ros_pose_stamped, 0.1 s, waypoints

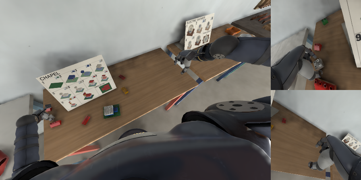R 397 -372 317, 0 0 -100, 100 0 0, 39, tips 15 10 125, 15 84 126, 6 43 74, -10 41 66, -21 39 60. L 454 542 26, 0 1 -100, -78 -63 -1, 31, tips 15 -15 124, 15 -78 125, 7 -43 74, -9 -40 66, -22 -39 59. Base. Head -17 60. Camera 114 -20 706, 48 -15 -87, -29 -96 0
right_pose: {position: {x: 0.3974, y: -0.3724, z: 0.3171}, orientation: {x: 0.706, y: 0.708, z: 0.003, w: 0.000}}
right_gripper: {position: 0.0388}
right_thumb: {thumb_x: 0.0151, thumb_y: 0.0097, thumb_z: 0.1247}
right_index: {index_x: 0.0151, index_y: 0.0838, index_z: 0.1255}
right_middle: {middle_x: 0.0062, middle_y: 0.0432, middle_z: 0.0742}
right_ring: {ring_x: -0.0097, ring_y: 0.0405, ring_z: 0.0659}
right_little: {little_x: -0.0214, little_y: 0.0388, little_z: 0.0599}
left_pose: {position: {x: 0.4542, y: 0.5415, z: 0.0256}, orientation: {x: -0.902, y: 0.432, z: 0.001, w: 0.003}}
left_gripper: {position: 0.0307}
left_thumb: {thumb_x: 0.0150, thumb_y: -0.0151, thumb_z: 0.1241}
left_index: {index_x: 0.0150, index_y: -0.0784, index_z: 0.1255}
left_middle: {middle_x: 0.0065, middle_y: -0.0433, middle_z: 0.0741}
left_ring: {ring_x: -0.0095, ring_y: -0.0399, ring_z: 0.0663}
left_little: {little_x: -0.0216, little_y: -0.0388, little_z: 0.0595}
base: {forward: 0.0000, left: 0.0000, turn_left: 0.000}
head: {pan: -0.299, tilt: 1.049}

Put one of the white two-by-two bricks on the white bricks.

right_pose: {position: {x: 0.3975, y: -0.3724, z: 0.3171}, orientation: {x: 0.709, y: 0.705, z: -0.001, w: -0.002}}
right_gripper: {position: 0.0387}
right_thumb: {thumb_x: 0.0154, thumb_y: 0.0097, thumb_z: 0.1248}
right_index: {index_x: 0.0152, index_y: 0.0840, index_z: 0.1255}
right_middle: {middle_x: 0.0062, middle_y: 0.0432, middle_z: 0.0739}
right_ring: {ring_x: -0.0097, ring_y: 0.0405, ring_z: 0.0655}
right_little: {little_x: -0.0214, little_y: 0.0388, little_z: 0.0598}
left_pose: {position: {x: 0.4543, y: 0.5415, z: 0.0205}, orientation: {x: -0.902, y: 0.432, z: 0.000, w: 0.005}}
left_gripper: {position: 0.0311}
left_thumb: {thumb_x: 0.0151, thumb_y: -0.0148, thumb_z: 0.1240}
left_index: {index_x: 0.0152, index_y: -0.0777, index_z: 0.1254}
left_middle: {middle_x: 0.0066, middle_y: -0.0438, middle_z: 0.0736}
left_little: {little_x: -0.0214, little_y: -0.0386, little_z: 0.0591}
base: {forward: -0.0005, left: 0.0000, turn_left: 0.001}
head: {pan: -0.296, tilt: 1.048}
